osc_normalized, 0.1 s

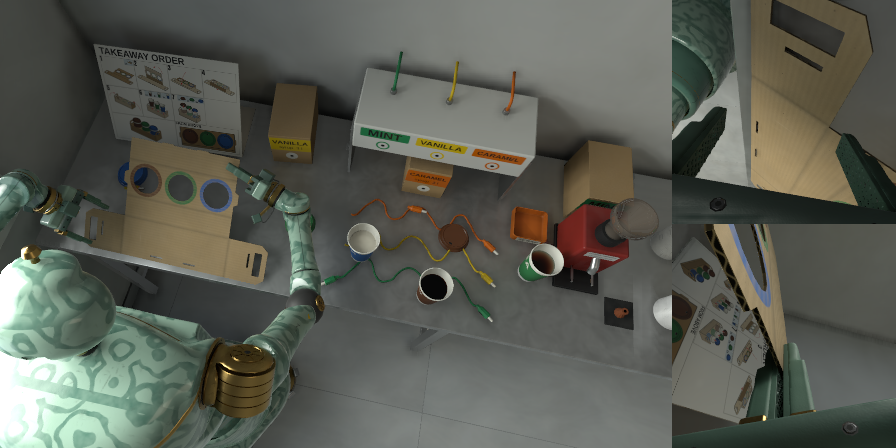R 581 -15 182, 31 93 19, -56 1 83, 2. L 370 326 116, 1 -47 -88, 99 -9 6, 94. Base. Camera 45 -398 1277, 37 6 -93, 20 -98 1

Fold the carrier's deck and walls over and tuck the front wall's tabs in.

[-0.003, 0.001, 0.001, 0.002, -0.012, 0.002, 1.00, -0.004, 0.006, -0.082, -0.007, 0.008, 0.007, -0.71, 0.000, 0.000, 0.000]
